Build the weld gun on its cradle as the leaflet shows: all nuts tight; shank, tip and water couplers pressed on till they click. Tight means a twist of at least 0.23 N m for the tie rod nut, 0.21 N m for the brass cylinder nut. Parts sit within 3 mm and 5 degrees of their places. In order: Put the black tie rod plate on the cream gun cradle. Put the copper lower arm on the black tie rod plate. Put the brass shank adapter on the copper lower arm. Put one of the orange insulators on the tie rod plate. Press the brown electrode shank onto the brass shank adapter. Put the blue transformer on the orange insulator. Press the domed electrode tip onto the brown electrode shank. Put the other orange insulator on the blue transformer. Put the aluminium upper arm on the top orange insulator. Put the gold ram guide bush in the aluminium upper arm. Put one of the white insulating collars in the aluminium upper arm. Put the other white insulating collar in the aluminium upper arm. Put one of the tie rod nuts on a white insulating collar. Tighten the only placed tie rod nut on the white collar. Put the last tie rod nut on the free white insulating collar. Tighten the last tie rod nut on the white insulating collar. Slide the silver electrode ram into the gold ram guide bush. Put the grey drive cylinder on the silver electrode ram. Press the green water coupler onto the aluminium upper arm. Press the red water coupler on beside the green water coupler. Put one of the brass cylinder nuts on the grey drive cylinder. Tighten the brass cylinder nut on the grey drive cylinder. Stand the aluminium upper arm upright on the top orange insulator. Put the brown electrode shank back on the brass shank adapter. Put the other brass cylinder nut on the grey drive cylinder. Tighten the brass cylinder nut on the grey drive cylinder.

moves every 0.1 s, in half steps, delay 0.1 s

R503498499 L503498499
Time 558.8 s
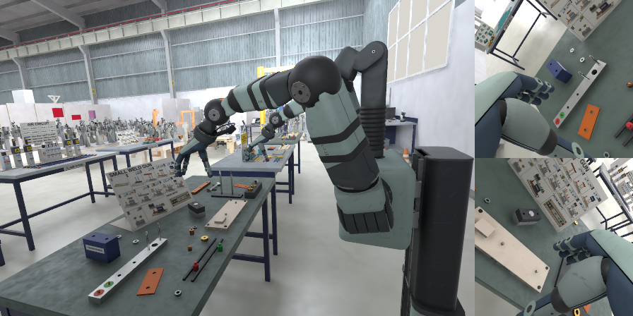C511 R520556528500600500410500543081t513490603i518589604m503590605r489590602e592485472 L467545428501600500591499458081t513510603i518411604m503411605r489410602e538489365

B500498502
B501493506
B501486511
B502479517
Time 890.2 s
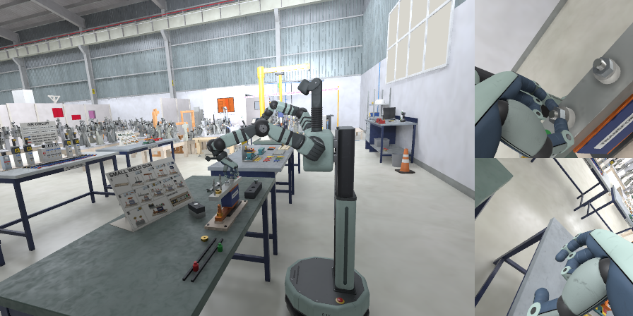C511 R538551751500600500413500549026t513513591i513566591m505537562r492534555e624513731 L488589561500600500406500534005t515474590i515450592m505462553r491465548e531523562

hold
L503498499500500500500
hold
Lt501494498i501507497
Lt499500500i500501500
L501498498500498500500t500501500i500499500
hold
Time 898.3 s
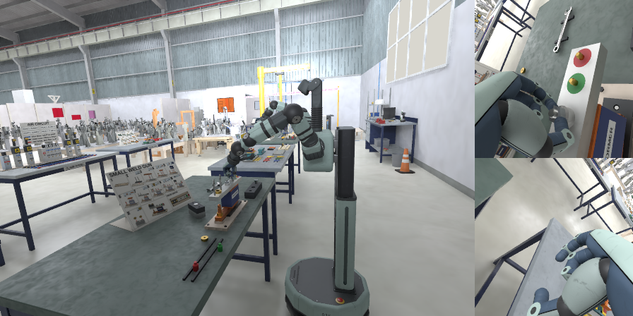C511 R538551750500600500413500549026t513513591i513566591m505537562r492534555e624513731 L487589560500600500551500414005t515473590i515449591m505463553r492464547e563507525

L503498495498584499500
L503498495498582499500
L503498495498582499500
L503498495498584499500
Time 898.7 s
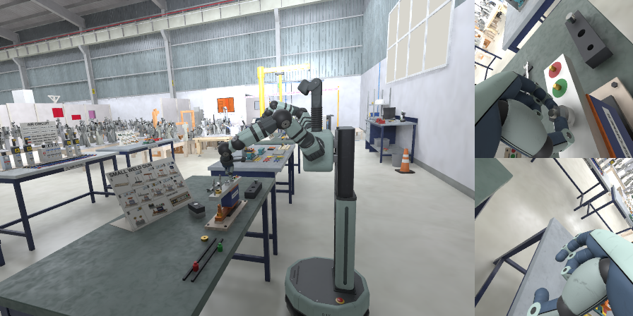C511 R538551751500600500413500549026t513513591i513566591m505537562r492534555e624513731 L487589560499600500490500400005t515473590i515449592m505463553r492464547e551512530

L503500495498584499500
L503500495498584499500
L503500495499584497500
L503500495496584498500
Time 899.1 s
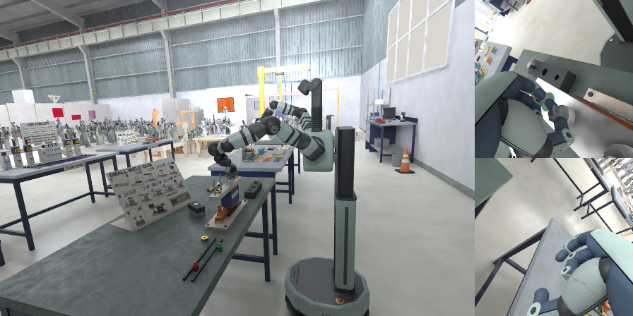C511 R538551751500600500413500549026t513513591i513566591m505537562r492534555e624513731 L488589561499600501433500426005t515473590i515449592m505463553r492464547e540519539

L503500495496582498500e464522556
L503500495498582499500
L503500495498584499500
L501500494496584498500
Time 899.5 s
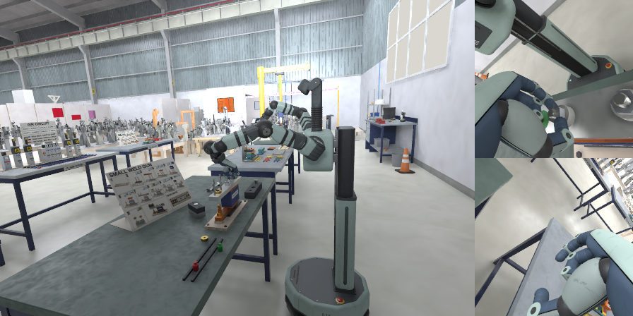C511 R538551751500600500413500549026t513513591i513566591m505537562r492534555e624513731 L488589561500600501402500479005t515473590i515449591m505463553r492464547e533523550

L501500494496580498500
L500498496497564501500e493498548
L500498496497544501500e499494542
L500498496498524499500
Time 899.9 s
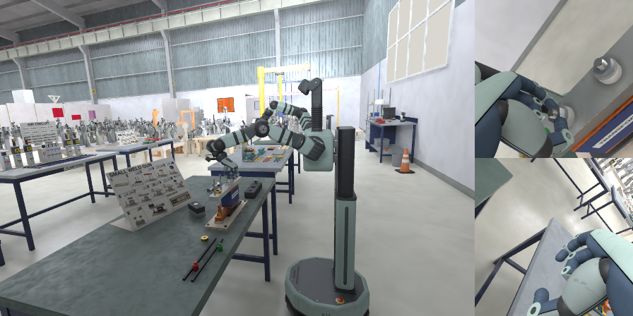C511 R538551751500600500413500549026t513513591i513566591m505537562r492534555e624513731 L488589561500600500405500531005t515473590i515449591m505463553r492464547e531524560

hold
hold
hold
Lt500495498i501507497
Lt500499500i500501500
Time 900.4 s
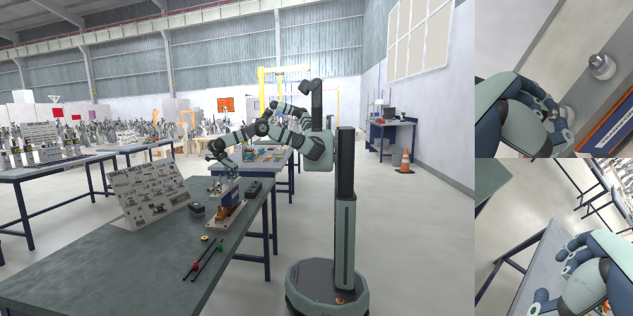C511 R538551751500600500413500549026t513513591i513566591m505537562r492534555e624513731 L488589561501600500407500538005t515473590i515449591m505463553r492464547e531523563

L500498496499498502500t500501500i500499500
hold
L500500496498498499500t500501500
L502500496498490499500t500501500i500500499
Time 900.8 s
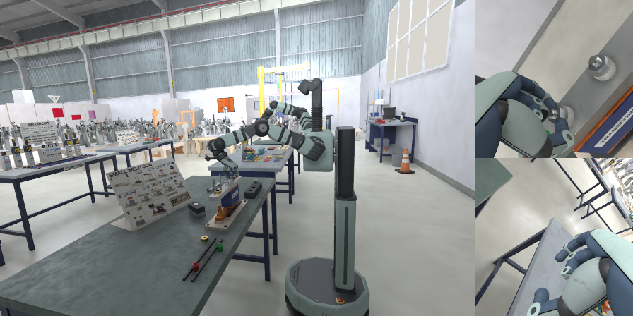C511 R538551751500600500413500549026t513513591i513566591m505537562r492534555e624513731 L488589561500600500407500537007t515474590i515447592m505463553r492464547e531523563

L501500498500454500500t500505500i500496499
L501500498502414501500i499494500m500501504r500501504
L502500496502396501500i499494500m500501506r500502505
L503500495500394500500i500498500m500500507r500501506
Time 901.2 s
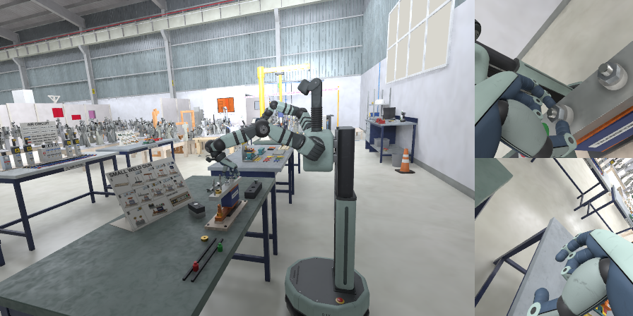C511 R538551751500600499413500549026t513513591i513566591m505537562r492534555e624513731 L488589561500600500400500504013t515478590i514443591m505463554r492465548e531523557

L502498496500394500500t499500500m500500505r500501505
L503498499502394501500i500501500m500500503
L503498499502394501500i500501500m500500502r500500502
L504498497502394501500
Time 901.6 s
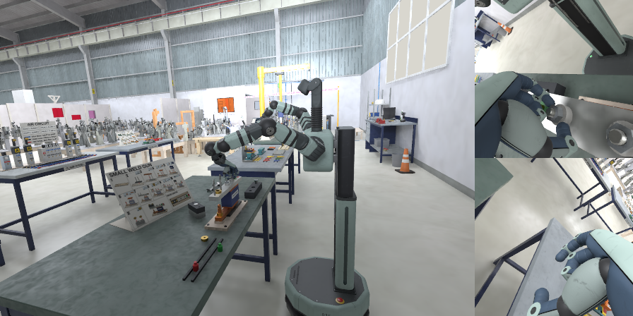C511 R538551750500600500413500549026t513513591i513566591m505537562r492534555e624513731 L487589560500600500429500430014t514479590i514441591m505464561r492466555e538520542

L504498497502394501500
L502496496500394500500
L501498498500394500500e569474450
L501498498502394501500
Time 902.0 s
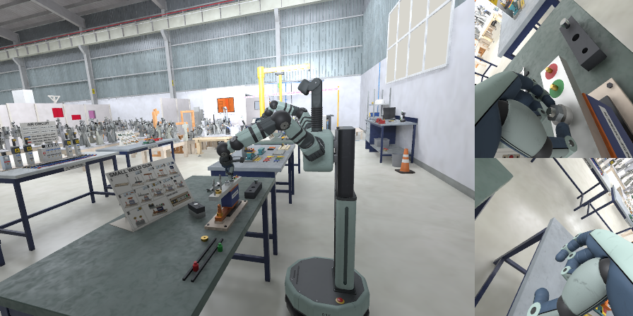C511 R538551750500600500413500549026t513513591i513566591m505537562r492534555e624513731 L488589559501600500502500400014t514479590i514442591m505463562r492466555e552512529

L501498498502394501500
L503498499500394500500
L503498499498394499500e529462522
L503498499499394502500
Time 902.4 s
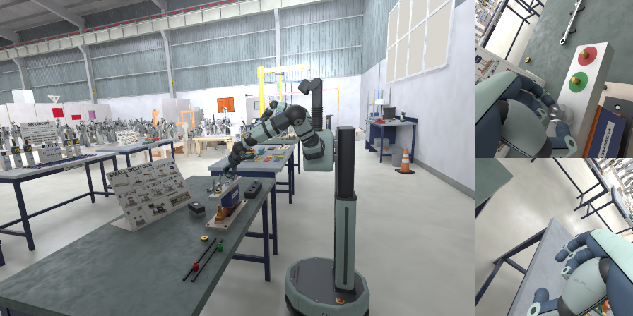C511 R538550750500600500413500549026t513513591i513566591m505537562r492534555e624513731 L488589559501600500573499432014t514479590i514442591m505463562r492466555e565507522

L502498501499394502500
L503498499500394500500
L502498501500392500500
L502498501502392501500
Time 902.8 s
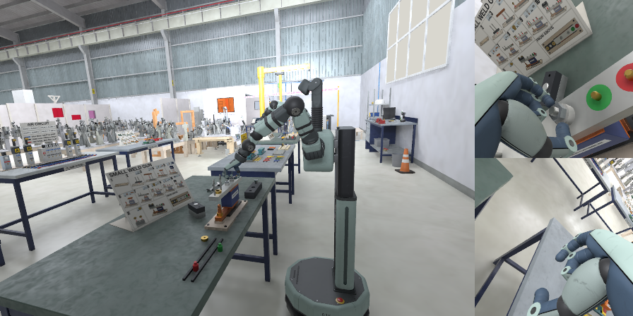C511 R538551750500600500413500549026t513513591i513566591m505537562r492534555e623513731 L488589559501600499600499505014t514479590i514442591m505463562r492466555e565498536

L502500501502392501500
L502500501500392500500
L500500500500392500500
L500500500500392500500
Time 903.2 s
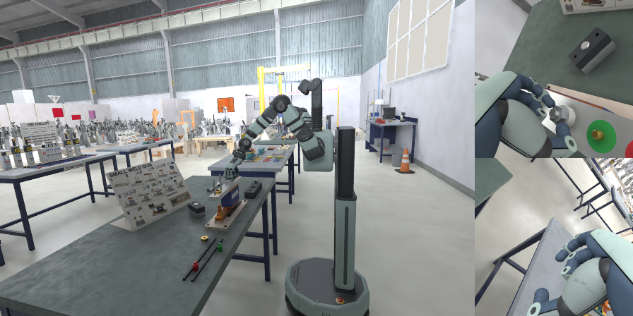C511 R538551751500600500413500549026t513513591i513566591m505537562r492534555e623513731 L488589559501600500565500576014t514479590i514442591m505463562r492466555e554495561

L503500499500394500500
L503500499500400500500
L503500499500438500500
hold
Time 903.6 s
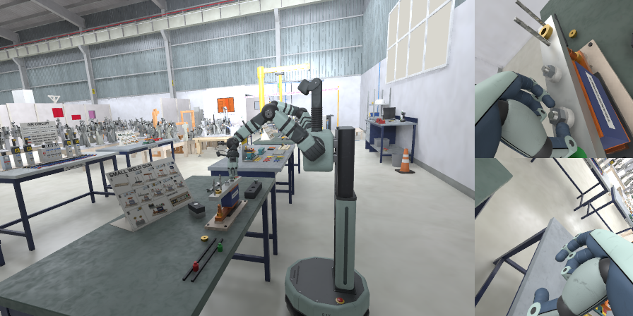C511 R538551751500600500413500549026t513513591i513566591m505537562r492534555e624513731 L488589560500600499491501600014t514479590i514442591m505463562r492466555e543506577

L505498496502498501500
hold
hold
L500500500500506500500t500499500i500501500
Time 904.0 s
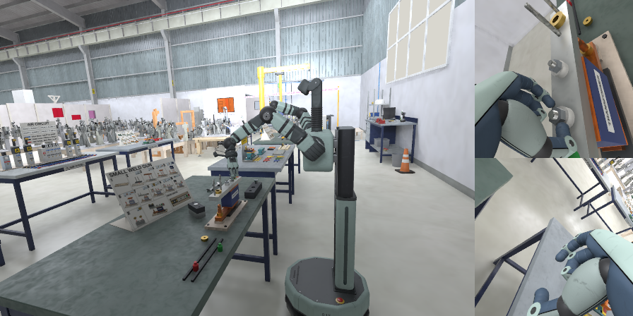C511 R538551751500600500413500549026t513513591i513566591m505537562r492534555e624513731 L489589560500600500482500598014t514479590i514442591m505463562r492466555e541508578

L500500500500510500500t501496500i501505500
L503500499500508500500
Lt500496500i500505500
Lt500498500i500504500
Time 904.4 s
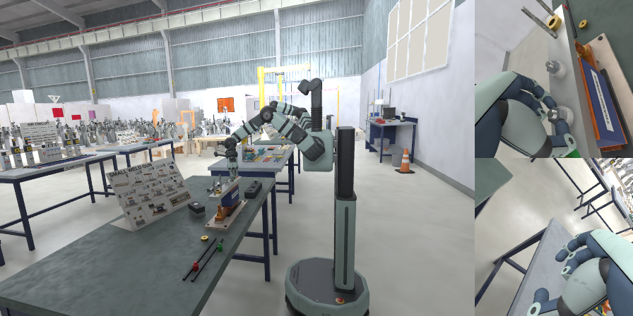C511 R538551751500600500413500549026t513513591i513566591m505537562r492534555e624513731 L489589560500600500487500599009t514476590i515446591m505463562r492466555e542507578

L501500498t500498500
Lt500501499i500502499
Lt500496497i501506497m500500498r500500498
Lt501491495i502510494m500500497
Lt501490496i502511494r500500497
Lt501489496i502512494m500500497
L501498498500502500500r500500498
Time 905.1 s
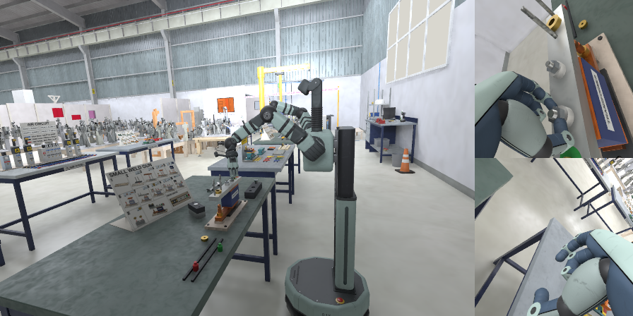C511 R538551751500600500413500549026t513513591i513566591m505537562r492534555e624513731 L489589560500600500487500599006t514474589i515448591m505463560r492466553e542507578

L501500498500514500500m500500497r500500498
L501500498500528500500i503513493r500500498
L502500496500542500500
L502500496500554500500t502489495m500500498r500499498
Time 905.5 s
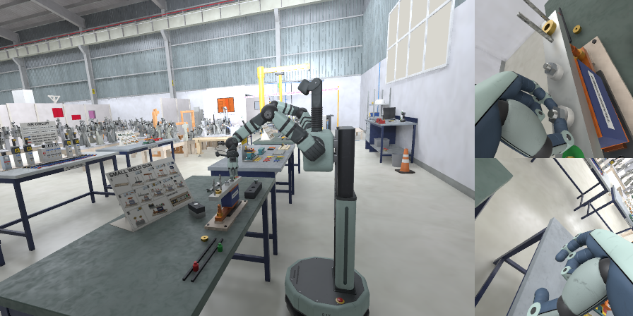C511 R538551751500600500413500549026t513513591i513566591m505537562r492534555e624513731 L489589560500600500497500600005t514474590i516448592m505463556r492466551e544505576

L500500496500564500500t503488494i498512493m500500498r500499498
L500498496500572500500
L500498496499574502500m500499498r500499498
L500498496499574502500
